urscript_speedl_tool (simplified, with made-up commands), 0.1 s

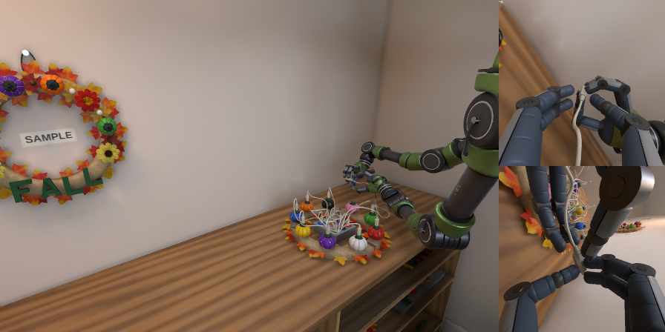R 478 492 1240, -81 20 -55, -22 -98 -4, 5, tips 0 -12 129, 12 10 130, -12 9 130. L 506 490 1211, -63 11 77, 41 -79 46, 23, tips 0 20 145, 12 -19 146, -12 -20 146. Base. Camera 630, -1 31 95, 100 3 0

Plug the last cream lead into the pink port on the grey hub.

right: speedl(in_tool([0.000, 0.000, 0.000, 0.00, 0.00, 0.00]), a=5)
right: rq_move(255)
right: set_thumb([0.000, 0.000, 0.000])
right: set_index([0.000, 0.000, 0.000])
right: set_middle([0.000, 0.000, 0.000])
left: speedl(in_tool([-0.005, -0.001, 0.001, 0.00, 0.00, 0.00]), a=5)
left: rq_move(250)
left: set_thumb([0.000, 0.000, 0.000])
left: set_index([0.000, 0.000, 0.000])
left: set_middle([0.000, 0.000, 0.000])
set_base([0.000, 0.000, 0.00])
